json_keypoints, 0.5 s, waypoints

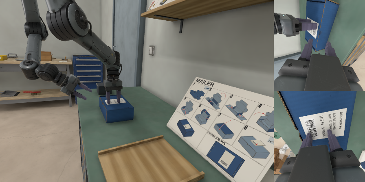R 390 -76 86, 3 -1 -100, 97 -23 3, 48. L 255 -25 132, 80 -18 -58, -56 13 -82, 40. Base. Camera 10 -796 395, 58 76 -29, 81 -59 6
{"right": {"points": [386.5, -75.2, 205.6, 357.1, -68.7, 84.6, 423.3, -84.0, 86.8]}, "left": {"points": [158.9, -3.6, 201.0, 237.7, -21.4, 107.3, 271.6, -29.0, 156.6]}, "base": [0.0, 0.0, 0.000]}

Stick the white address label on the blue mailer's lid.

{"right": {"points": [392.0, -49.1, 210.4, 362.9, -42.5, 89.3, 428.6, -57.8, 91.5]}, "left": {"points": [158.7, -3.4, 200.7, 237.6, -21.3, 107.0, 271.4, -28.9, 156.3]}, "base": [0.2, 0.0, 0.000]}
